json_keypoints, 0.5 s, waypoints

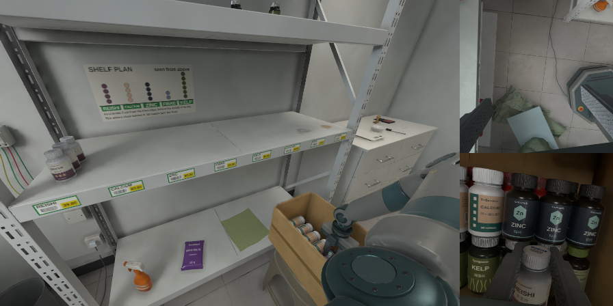R 174 -691 331, -5 8 -100, -96 26 7, 37. L 504 549 1105, 0 0 -100, 0 -100 0, 128. Base. Head -40 28. Camera 123 -60 1107, 68 -57 -46, -64 -77 0
{"right": {"points": [180.3, -700.9, 450.5, 201.6, -698.4, 329.0, 146.5, -683.2, 333.1]}, "left": {"points": [503.8, 548.6, 1225.1, 503.6, 474.7, 1105.0, 503.5, 622.7, 1105.1]}, "base": [0.0, 0.0, 0.000], "head": [-0.700, 0.480]}

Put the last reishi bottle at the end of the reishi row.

{"right": {"points": [179.6, -709.4, 501.1, 196.9, -705.8, 380.1, 151.3, -693.7, 383.2]}, "left": {"points": [503.3, 549.1, 1225.1, 503.2, 475.1, 1105.1, 503.1, 623.1, 1105.0]}, "base": [-0.1, -0.1, 0.000]}
